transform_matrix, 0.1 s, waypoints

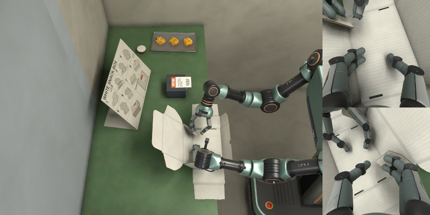R 607 -68 844, 24 56 -79, 92 -39 0, 27, tips 0 -22 145, 12 25 148, -12 20 146. L 575 26 802, -7 -59 -81, -96 25 -10, 49, tips 0 34 145, 12 -33 147, -12 -33 146. Base. Camera 653 797 2368, 9 -55 -83, -100 -7 -6
right matrix: 0.311 0.920 0.237 0.607 0.728 -0.392 0.563 -0.068 0.611 -0.002 -0.792 0.844; gripper: 0.027; thumb: 0.000 -0.022 0.145; index: 0.012 0.025 0.148; middle: -0.012 0.020 0.146
left matrix: -0.256 -0.964 -0.069 0.575 -0.772 0.247 -0.585 0.026 0.581 -0.097 -0.808 0.802; gripper: 0.049; thumb: 0.000 0.034 0.145; index: 0.012 -0.033 0.147; middle: -0.012 -0.033 0.146
base: 0.000 0.000 0.000

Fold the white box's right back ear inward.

right matrix: 0.313 0.920 0.237 0.609 0.730 -0.393 0.560 -0.068 0.608 -0.002 -0.794 0.843; gripper: 0.028; index: 0.012 0.026 0.148; middle: -0.012 0.021 0.146
left matrix: -0.260 -0.964 -0.061 0.576 -0.775 0.246 -0.583 0.026 0.577 -0.104 -0.810 0.801; gripper: 0.054; thumb: 0.000 0.037 0.146; middle: -0.012 -0.034 0.147
